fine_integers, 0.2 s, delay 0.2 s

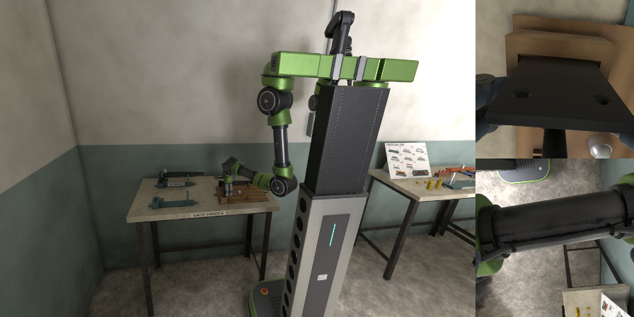R 271 -206 1545, 0 0 -100, 100 0 0, 126, tips 0 -75 146, 12 74 147, -12 74 147. L 354 374 887, 0 0 -100, 100 2 0, 40, tips 0 29 129, 12 -28 130, -12 -28 130. Base. Camera -857 557 1584, 92 -18 -35, -18 -98 5
27088,-20640,154476,-22211,-22211,35,12610,0,-7484,14559,1151,7361,14675,-1152,7361,14675,35420,37410,88725,-21944,-22476,51,3967,0,2885,12937,1151,-2792,13026,-1152,-2792,13026,0,0,0

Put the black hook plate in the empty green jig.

27074,-20645,154474,-22215,-22214,43,12610,0,-7483,14560,1151,7361,14675,-1152,7361,14675,35415,37430,88697,-21949,-22468,16,2923,0,2385,12937,1152,-2292,13026,-1151,-2292,13026,-15,20,0
